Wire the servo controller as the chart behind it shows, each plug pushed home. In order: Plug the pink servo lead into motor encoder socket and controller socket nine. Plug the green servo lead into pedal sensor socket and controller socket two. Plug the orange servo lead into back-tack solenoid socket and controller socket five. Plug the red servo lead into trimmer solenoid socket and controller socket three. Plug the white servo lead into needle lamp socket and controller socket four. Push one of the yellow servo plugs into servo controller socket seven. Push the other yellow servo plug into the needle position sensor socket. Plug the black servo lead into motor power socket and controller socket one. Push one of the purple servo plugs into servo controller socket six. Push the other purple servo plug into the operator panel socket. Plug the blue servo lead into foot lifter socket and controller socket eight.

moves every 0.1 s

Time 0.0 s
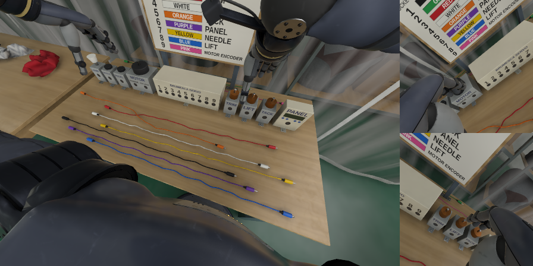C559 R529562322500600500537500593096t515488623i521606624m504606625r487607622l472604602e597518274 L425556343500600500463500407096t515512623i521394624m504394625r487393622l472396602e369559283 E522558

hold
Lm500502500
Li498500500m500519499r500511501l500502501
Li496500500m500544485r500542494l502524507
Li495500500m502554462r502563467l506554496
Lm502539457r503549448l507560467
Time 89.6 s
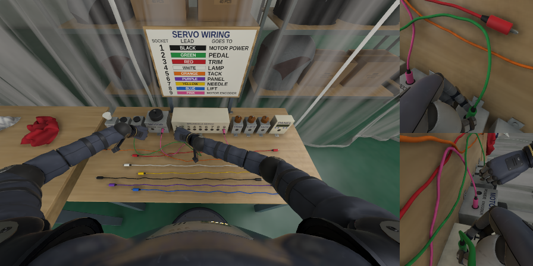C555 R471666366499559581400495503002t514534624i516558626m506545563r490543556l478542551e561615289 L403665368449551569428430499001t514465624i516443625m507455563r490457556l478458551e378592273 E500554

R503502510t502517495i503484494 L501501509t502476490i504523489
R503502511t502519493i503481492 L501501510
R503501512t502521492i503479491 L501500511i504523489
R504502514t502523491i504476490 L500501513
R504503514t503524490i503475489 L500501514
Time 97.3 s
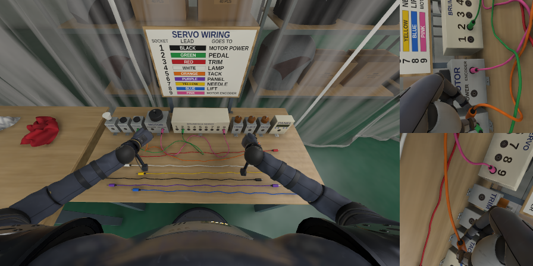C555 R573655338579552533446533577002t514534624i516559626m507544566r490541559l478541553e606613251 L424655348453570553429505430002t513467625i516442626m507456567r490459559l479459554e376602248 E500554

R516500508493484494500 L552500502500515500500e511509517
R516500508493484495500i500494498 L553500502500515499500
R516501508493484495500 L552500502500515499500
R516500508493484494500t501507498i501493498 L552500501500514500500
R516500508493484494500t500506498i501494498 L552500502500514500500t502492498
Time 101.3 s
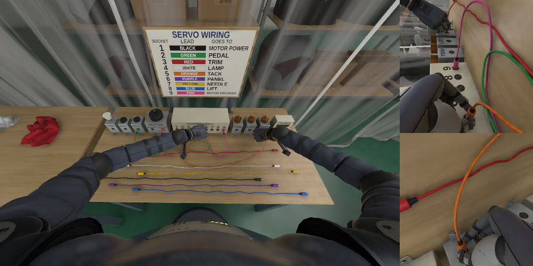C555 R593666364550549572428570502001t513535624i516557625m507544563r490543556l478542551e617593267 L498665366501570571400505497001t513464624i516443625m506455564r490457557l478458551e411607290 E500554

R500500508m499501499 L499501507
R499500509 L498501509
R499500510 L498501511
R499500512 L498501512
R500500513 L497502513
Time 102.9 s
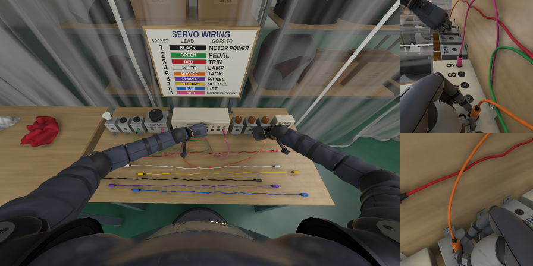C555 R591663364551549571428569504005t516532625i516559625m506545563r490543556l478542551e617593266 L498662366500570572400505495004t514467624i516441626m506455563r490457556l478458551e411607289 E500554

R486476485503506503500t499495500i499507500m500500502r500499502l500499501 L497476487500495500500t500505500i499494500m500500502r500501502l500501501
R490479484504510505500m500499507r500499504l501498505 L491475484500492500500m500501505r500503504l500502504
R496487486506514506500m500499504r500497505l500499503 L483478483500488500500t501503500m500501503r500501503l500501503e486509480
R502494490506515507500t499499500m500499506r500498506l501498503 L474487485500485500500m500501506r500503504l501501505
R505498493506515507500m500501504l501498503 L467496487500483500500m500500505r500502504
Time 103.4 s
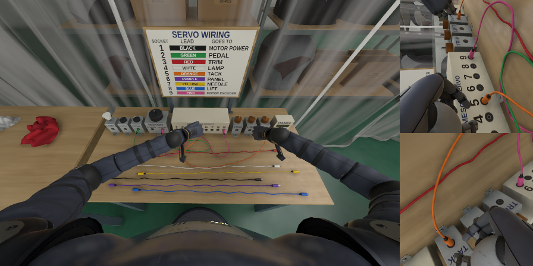C555 R588655358559548564424561524012t516528624i515565626m506544568r490540562l478540555e620593261 L490652359488570571403505478011t515472624i515435626m506457568r490459561l478460555e404611281 E500554

R507500493507516507500r500501503 L465501487500483500500m500500505l501501504
R507500492507516507500m500500502r500500502 L465501488500483500500r500500502l500500502
R507500492507515507500m500500502r500500502l500500501 L466501488500483500500m500500502
R507500493507515507500l500500501e500505491 L466501488500483500500m500500502r500499501l500500501
R507500493507516508500m500500502e499506491 L466501488500483501500r500499501
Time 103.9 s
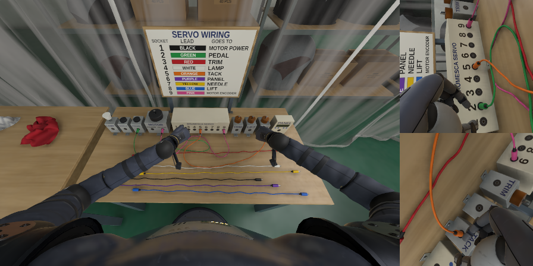C555 R593655353571550550430544556012t515528624i515565626m506544573r490540566l479538558e620597255 L468652351465570562416506446011t515472624i515435626m506457574r490460565l479461559e399617266 E500554

R508500493507516507500l500501501 L465502488500483501500r500499501
R508500493506516507500m500499501 L466502488500483500500
R507499493506515507500 L466501488500483500500
R508499493507515507500 L465501489500483501500
R508500493507516507500 L465501489500483501500e493500487
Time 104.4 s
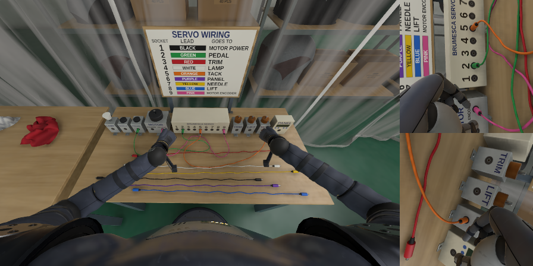C555 R598655348576555535445526579011t515528624i515565626m506543574r490540566l479539559e618601249 L448653345447570547438506422011t515472624i515435626m506457574r490460566l479461560e395619255 E500554

R508500493507516507500 L466501489500483500500
R508500493507516507500 L465502489500483500500
R508500492506515507500 L464502489500483501500
R508501492506515507500 L464503489500483501500
R508503493507516507500 L462506489499483500500
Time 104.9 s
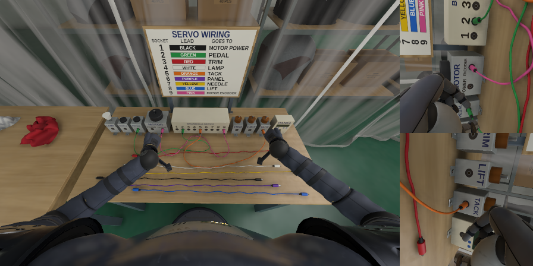C555 R602655344575563519469509595011t515528624i515565626m506543574r490540566l479539559e615606245 L428654338435570528465506406011t515472624i515435626m506457574r490460566l479461560e392618248 E500554

R508506494507516507500 L461509489499484500500
R507509494506515507500 L461513490500485500500e492495490
R506512494505513506500 L464514491500487500500
R505510496505511505500 L470512493500489501500
R504509496504509504500 L478510495500492501500
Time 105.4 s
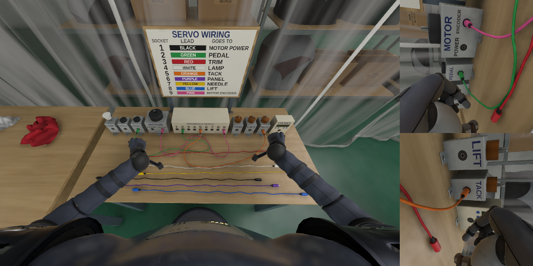C555 R606661340571570508493496600011t515528624i515565626m506543574r490540566l479539559e610612241 L409661333430571511489505401011t515472624i515435626m506457574r490460566l479461560e388616242 E500554

R502505498502505502500 L489506498500496500500
L496502499
hold
hold
R501507500 L496507499
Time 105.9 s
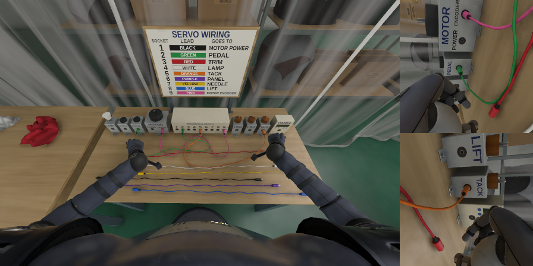C555 R606662340570571507496495600011t515528624i515565626m506543574r490540566l479539559e608614241 L407662332430571510491505401011t515472624i515435626m506457574r490460566l479461560e388616241 E500554

R501514500500501500500 L492514499
R500518500 L492518499
R500518500 L494518500
R500517500 L497517500
R500514500 L500514500
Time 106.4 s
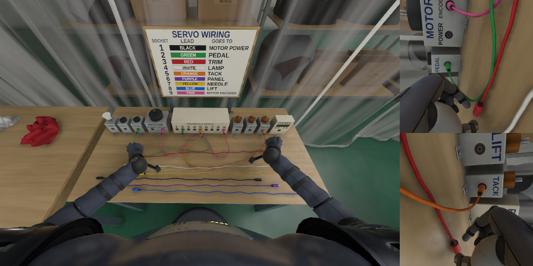C555 R606672340570571506497495600011t515528624i515565626m506543574r490540566l479539559e605617241 L404671332430571510492505400011t515472624i515435626m506457574r490460566l479461560e389617240 E500554

R500509500 L503509500
R500505500 L505505500
R500504500 L507503500
R500503500 L507503499
R501503500 Lt501500501
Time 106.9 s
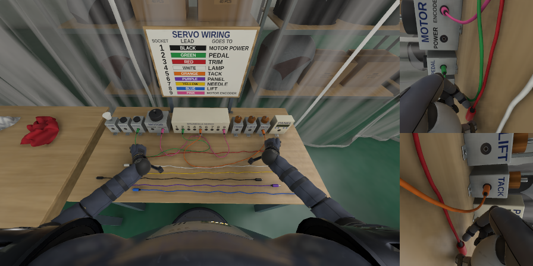C555 R606674340571571506497495600011t513528624i515565626m506543574r490540566l479539559e604618242 L406674332430571510491505401011t513472624i515435626m506457574r490460566l479461560e392619240 E500554

L502501500
Rt503500500 L501501500t503500501
Rt504500500 Lt504501500
Rt503504500i500495500 Lt503495500i500506500
R501501500 Lt503494500
Rt502505500i500494500 Li501507500
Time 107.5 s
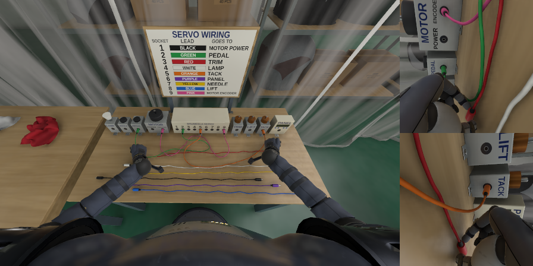C555 R606674340571571506497495600008t513529624i515562626m506543574r490540566l479539559e603618242 L407674332430570510491505401007t513470625i515439626m506457574r490460566l479461560e392619241 E500554

Rt502505500i501494500 Lt502494500i501507500
R500501500i501494500 L500501500t502494500i501508500
Rt502505500i501493499 L500501500t502496499i501506498
R500499500t502503499i501495498 L500499500t503490497i502512496m500500498r500500499l500500499
R500491500499498500500t502507498i501491497m500500498r500500498l500500499e508493501 L500491500500502500500t503485496i503516495m500500497r500500497l501500497
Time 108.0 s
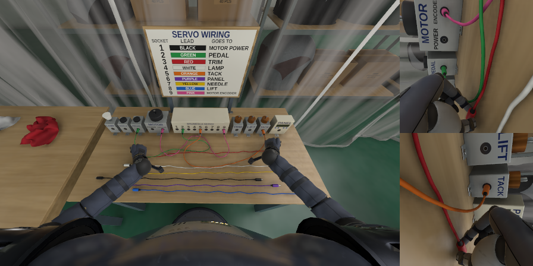C555 R606673340571571506497495600003t513532625i516558626m506543574r490540566l479539559e604618241 L407674332430571510491505401003t513467625i516442627m506457574r490460566l479461560e392619240 E500554

R498480500499496499500t502510497i502489496m500500497r500500497l501500497 L502480500500504500500m500500497
R493472502499492498500t501507498i501494498m500500497 L509472503500508500500t502489498i502511497m500500497r500500497l501500497e486488503
R486470503497487498500t501506498i501495498m500500497r500500497l501500497 L518469506500512500500t502491498i501510497m500500497r500500497e486488507
R481472506497484497500t500506498m500500497r500500497 L525472510500516500500t502490497m500500497l500500498
R478477507497482497500m500500497l500501498 L530477511500518500500m500500497r499499498l500499498
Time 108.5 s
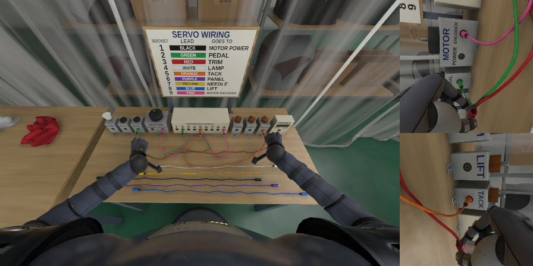C555 R601660342571568517478499597003t514532624i516557625m506544570r491540562l479539555e611610242 L414660335433570523473505404002t514467625i516443627m506457569r491460561l479461555e385614242 E500554

R477484506496482497500m500500497r499501498 L532483511500518500500m500499498
R477489505496482496500 L532488509500518500500l500499499
R477494504497482496500 L533494508500518500500
R477498503497482497500r500501499 L533498507500518499500i501511497
R477500502496482497500 L533500507500519499500
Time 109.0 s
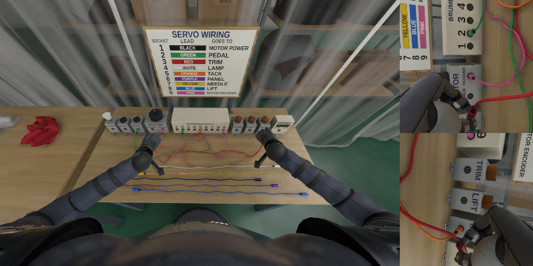C555 R588654345566565536446508584003t514532624i516557625m506544567r490541560l479540554e616605245 L433654340444570544442505418002t514467625i516443627m506456567r490459559l479460554e385612247 E500554

R477501502496482497500 L532500507500519500500t502489497i502512496r500499499
R477500503497482497500t502508498i501493498l500501499 L532500508500518500500t502487497i502512496m500500499l500500499
R477500503497482497500t501507499i500495499 L532500508500518499500t502485496i502513495m500500498r500499498l500499498
R477500503497482497500t501508498i501494498m500500499 L533500507500518499500t502484496i502514495m500500497r500499498
R477500503496482497500t501509498i501492498m500501498r500501499l500500499 L533500507500518500500t503484495i503516494r500499498
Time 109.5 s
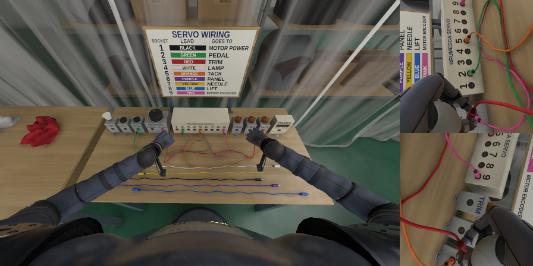C555 R574654347555564553422517560003t514533624i516557626m506544566r490542559l479541553e618601250 L451654345462570560418505443002t513467625i516443627m506456565r490458557l478459552e386611255 E500554

R477500503496482497500i502490497m500501498r500501498 L533500508500519500500t503483495i503517494m500499498l500500499
R477500503497482497500t502511497i502489496m500501498r500501498l500501498 L533500508500519499500e501490525
R477502504497482497500t502512496m500500498r500501498 L531502509500518499500t503484495
R478504505496482497500 L530505511499518500500
R480511509496482497500m500500499 L528512514499519500500
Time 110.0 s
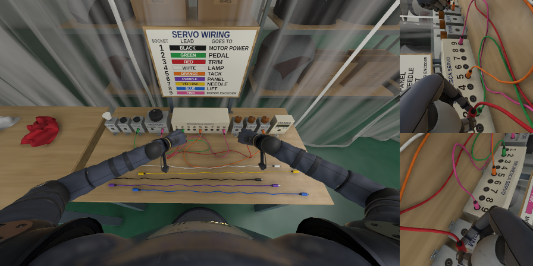C555 R561655350539565565408526530003t514533624i516557626m507545563r490543556l478542551e618597258 L470656350485570569403505474002t513466625i517443627m506455563r490457556l478459551e388607268 E500554

R484518513496482497500 L524518517500518499500
R487522515496483498500 L519522518500516499500
R489521516497486498500 L514521519499514500500
R494513517499492498500 L508513519500509500500
R498505516500496500500t501510497i501491497 L502505517
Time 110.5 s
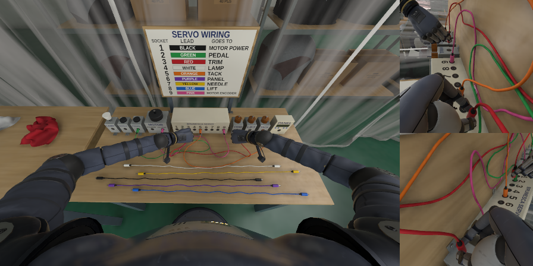C555 R554665358525567570405532503003t514533624i516557626m507545563r490543556l478542551e613595271 L480665360504570571400505501002t513466625i517443627m506455563r490457556l478459551e395599285 E500554

R499501509t501508497i501492497 L500501508t504486496i502515495
R500499503500500500500t501505499i500495499m500500501 Lt504489497i501511496
Rm500499502r500499501l501499501 Lt503490498i500510497m500501502r500500501l501500501
Rr500499502l501499502 Lm500501503r500501502l501500502
Ri501495498m500500502
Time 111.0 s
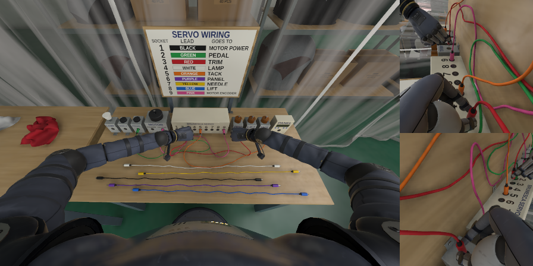C555 R554665361523567571405531502003t514532624i516557626m507544565r490542557l479541552e613594273 L480665362504570571400505501002t514467626i516443627m506456565r490458557l478459552e396598287 E500554

Li502511497m500500502l500501501
R499500500500501500500 L500500501500499500500
R499500501500502500500 L501500502500498500500
R499500501500502500500 L501499502500498500500
R499500502500502500500 L501499502500498500500
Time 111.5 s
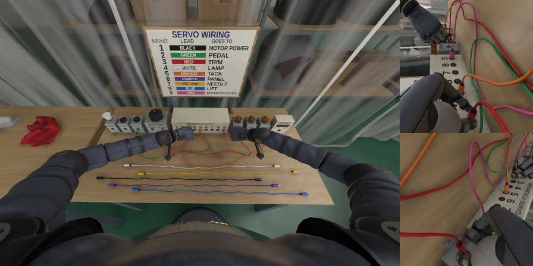C555 R554666362525567570405531504004t514532624i516557626m507545566r490542558l479541553e612595273 L480665363503570571400505499002t514467626i516443627m506456566r490458558l478460553e397599287 E500554

R498500504500502500500 L500500503500498500500
R499500505 L500500505500498500500
R500500506 L500500506
R500500506m500499501r500499501l500499501 L500500506
hold
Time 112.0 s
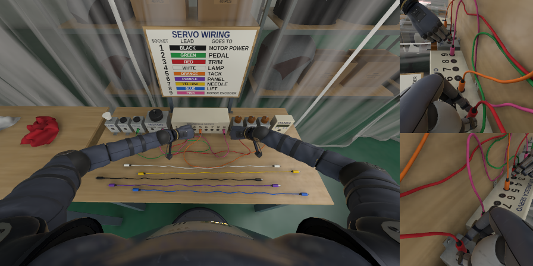C555 R553666364526567569405531506003t514532624i516557626m507545566r490542558l479541553e610596275 L481665365501570571400505497002t514467626i516443627m506456567r490458558l478460553e398600288 E500554

Lt501488496i501511496r500500501
L500500502t501487496i501513496m500500499r500499500
Lt501486496i502514496m500500498r500499499l501499499
R500500501t500507498 Lt502485495i503515495m500500497r500499498
Rt501508497i501494498m500501499r499501499l500501500 Lt502484495i503516494l500499498
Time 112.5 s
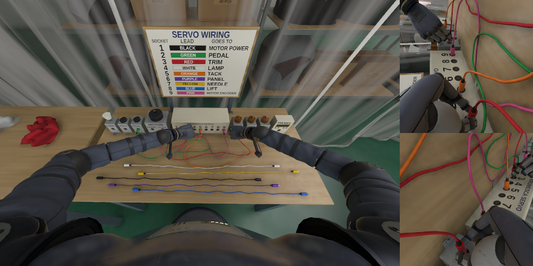C555 R553666364526567569405531506003t514532624i516557626m507544567r490541559l479540554e610596275 L481665366501570571400505497002t515467625i516444627m506455565r490457558l479459552e398600288 E500554

Rt500510497i501493498l500501499 Lt502483495i503516494r500500498
Rt501512497i502490497m500501498r500501498l500501498 Lt501483495i502516494
R500500501i502489496m500500498r500501498
Rt501514496i502486495m500500498r500501498
R500500502t500513496i501487496m500500498
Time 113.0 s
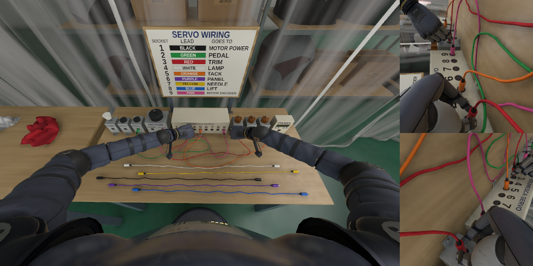C555 R553666365526567569405531506002t515533624i517556626m507545564r490543557l478541552e610596275 L481665366501570571400505497002t514467625i516444627m506456563r490457556l478458551e398600288 E500554

R500500503t500512496i501489496l500501499
R500500504t501514495i502487495
R500499506t501517494i503484493r500500499 L500500502
R501499507t501520493i503482493
R501499508t501522492i503480492
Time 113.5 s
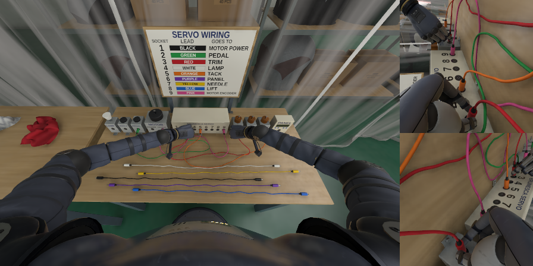C555 R553665366526567569405531505002t515533624i516556625m507545563r490543556l478542551e610596276 L481665366501570571400505497002t514466625i516444627m506456563r490457556l478458551e398600288 E500554

R501499508t502524490i504478490
R500499509t502525490i502477489
R500500509
R501499509 Lt501485495i502514495m500499499r499499500
Lt501489497i501511497
